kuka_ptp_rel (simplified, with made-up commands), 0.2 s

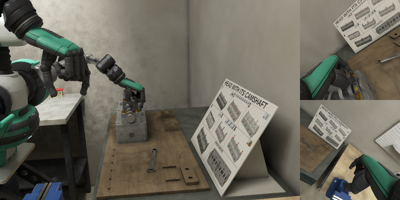R joints 117 88 -53 120 -81 106 -147, 348 -348 1215, 0 0 -100, 100 1 0, 30, tips 15 16 125, 15 78 126, 6 44 74, -10 40 66, -22 39 59. L joints 123 61 -104 127 66 -76 74, 492 176 1009, 4 1 -100, -100 -9 -5, 2, tips 15 -34 124, 16 -57 126, 6 -44 73, -10 -40 65, -21 -39 59. Torso joints 221. Base. Camera 492 -945 1341, 5 97 -26, 100 -6 -5

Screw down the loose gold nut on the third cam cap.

R: PTP_REL {A1 -0.12, A2 0.22, A3 -0.10, A4 -0.13, A5 -0.03, A6 -0.21, A7 -0.30}
R: GRIP(30.4)
L: PTP_REL {A1 -2.36, A2 5.16, A3 1.86, A4 -2.46, A5 9.43, A6 12.10, A7 -27.31}
L: GRIP(0.0)
L: SET_thumb({thumb_x 0.9, thumb_y -2.2, thumb_z -0.4})
L: SET_index({index_x 1.0, index_y 2.5, index_z -0.6})
L: SET_middle({middle_x 0.0, middle_y -0.2, middle_z -1.2})
L: SET_ring({ring_x 0.0, ring_y 0.0, ring_z -1.3})
L: SET_little({little_x 1.0, little_y 0.0, little_z -0.2})
